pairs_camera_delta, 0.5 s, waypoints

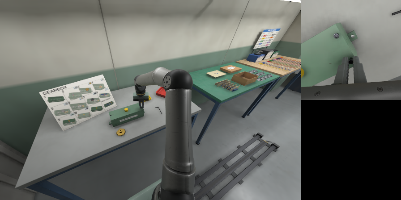R -68 50 826, 0 78 62, 100 -3 4, 9. Base. Camera 650, 0 -78 -62

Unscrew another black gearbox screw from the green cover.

position x=+0 y=-1 z=-1 rotation rx=+0.0 ry=+4.8 rz=+3.8 grip=+12
